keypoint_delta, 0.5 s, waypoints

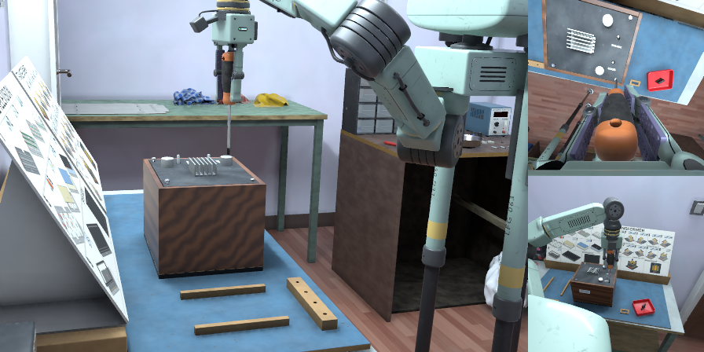R -60 135 1252, 0 100 0, -49 0 87, 28. Base. Camera 441, 1 24 97, 100 -4 0

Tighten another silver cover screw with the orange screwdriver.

R498500502496499541503499457 B500499500
